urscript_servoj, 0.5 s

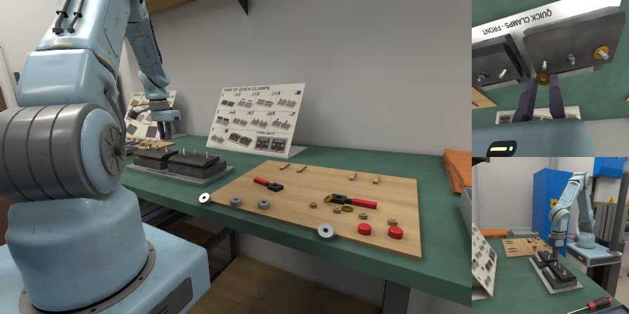R joints -38 38 1 94 -17 56 25, 486 344 117, 1 -1 -100, 0 100 -1, 21. Torso joints 538. Base. Camera -61 -343 267, 79 55 -28, 56 -83 -6
servoj([-0.6654, 0.6616, 0.0254, 1.6370, -0.2948, 0.9814, 0.4436])
rq_move(179)
set_torso([0.538])
set_base([0.000, 0.000, 0.0000])

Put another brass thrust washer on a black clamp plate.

servoj([-0.6604, 0.6862, 0.0311, 1.6580, -0.2734, 0.9276, 0.4557])
rq_move(196)
